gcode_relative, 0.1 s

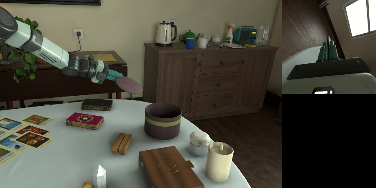R 589 486 116, 95 8 -32, 32 -24 91, 8. Camera 371 -524 446, 29 88 -37, 95 -30 3

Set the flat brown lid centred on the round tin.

G91 G1 X2.9 Y-18.2 Z7.5 A-1.5 B-2.2 C-0.5 S0.5
